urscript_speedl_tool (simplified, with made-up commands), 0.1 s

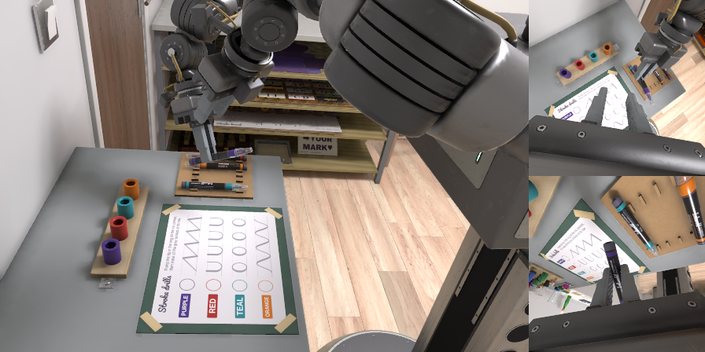R -69 494 771, 30 84 -46, 43 31 85, 14. L -57 333 656, -38 87 33, 67 1 74, 30. Base. Camera 1481, 5 57 82, 100 -9 0

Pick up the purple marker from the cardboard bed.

right: speedl(in_tool([-0.073, -0.089, 0.037, 0.81, -0.70, 0.85]), a=5)
right: rq_move(255)
left: speedl(in_tool([0.000, 0.000, 0.000, 0.00, 0.00, 0.00]), a=5)
left: rq_move(185)
set_base([0.000, 0.000, 0.00])
